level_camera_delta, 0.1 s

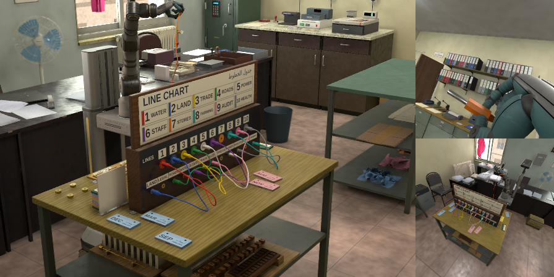R -116 287 2558, 79 54 29, 61 -70 -36, 2, tips 15 29 90, 15 49 91, 6 38 53. Base. Camera 942, 0 32 95, 100 1 0

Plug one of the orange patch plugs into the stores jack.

R500500501499500500498t504525483i506476478m500500500 B495514488
